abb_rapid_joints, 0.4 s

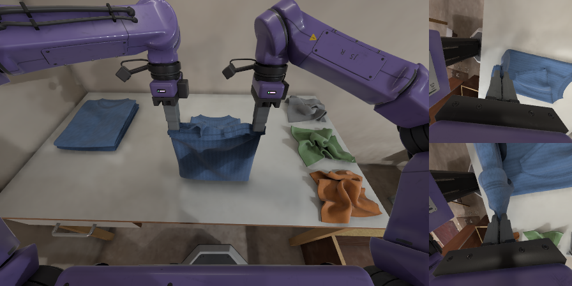R joints 113 36 92 95 69 141 -77, 430 -118 1080, -24 1 -97, 97 -3 -24, 7. L joints 144 24 52 92 4 -113 -7, 436 109 1080, -24 1 -97, 97 -3 -24, 7. Torso joints 678. Base. Head 0 52. Camera 126 0 1387, 62 0 -78, 0 -100 0
T_ROB_R: MoveAbsJ [113.0,35.6,92.3,94.5,68.5,141.1,-77.5], vmax, fine, tool0;
T_ROB_R: g_MoveTo 7.4;
T_ROB_L: MoveAbsJ [143.7,24.0,52.5,92.2,4.3,-112.6,-7.1], vmax, fine, tool0;
T_ROB_L: g_MoveTo 6.6;
Set_torso [678.0];
Set_base [0.0,0.0,0.0];
Set_head [-0.1,51.6];

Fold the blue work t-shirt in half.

T_ROB_R: MoveAbsJ [110.3,32.8,90.5,88.0,63.9,133.1,-78.8], vmax, fine, tool0;
T_ROB_R: g_MoveTo 7.5;
T_ROB_L: MoveAbsJ [137.5,21.6,52.7,85.5,-7.6,-105.0,-13.3], vmax, fine, tool0;
T_ROB_L: g_MoveTo 7.7;
Set_base [-0.1,0.0,0.0];
Set_head [0.0,51.6];
